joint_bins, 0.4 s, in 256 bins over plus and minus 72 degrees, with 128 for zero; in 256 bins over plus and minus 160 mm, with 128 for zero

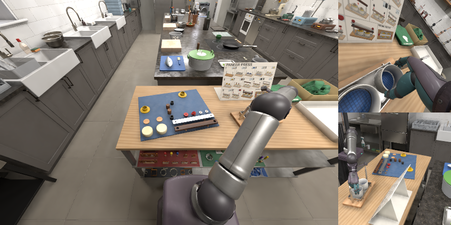R joints 39 55 -18 53 15 37 -2, 559 -538 940, -2 -2 -100, 61 -79 0, 79, tips 16 0 125, 24 94 125, 6 95 125, -11 43 56, -22 42 51. Torso joints 627. Base. Head 0 48. Camera 21 152 1511, 67 0 -74, 0 -100 0

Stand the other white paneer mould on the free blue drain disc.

128 127 128 127 128 130 128 171 128 128 128 128 128 128 128 128 128 128 128 128 128 128 128 128 128 128 128 128 128
